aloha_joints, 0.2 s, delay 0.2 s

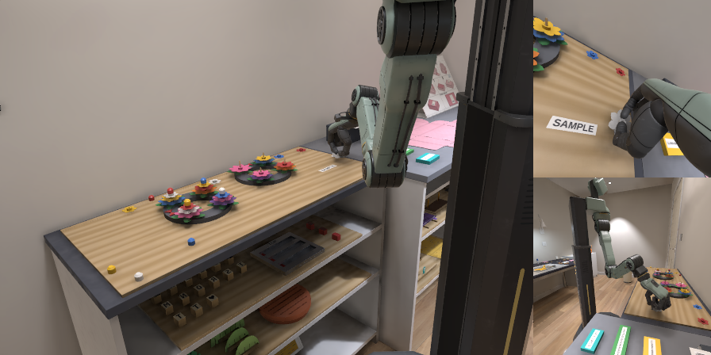R joints 92 23 96 16 -85 -23, 135 -615 33, 0 0 -100, 42 -91 0, 1, tips 22 41 129, 24 69 131, 8 52 77, -13 50 70. Torso joints 575. Base. Camera 324 800 514, 6 -93 -37, -100 -4 -6
[1.599, 0.404, 1.671, 0.271, -1.486, -0.399, 0.01, 0.022, 0.041, 0.129, 0.024, 0.069, 0.131, 0.008, 0.052, 0.077, -0.013, 0.050, 0.070, 0.575, 0.000, 0.000, 0.000]

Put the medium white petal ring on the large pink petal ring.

[1.454, 0.415, 1.799, 0.200, -1.592, -0.268, 0.00, 0.023, 0.046, 0.126, 0.025, 0.064, 0.128, 0.008, 0.053, 0.076, -0.013, 0.051, 0.067, 0.575, 0.000, 0.000, 0.000]
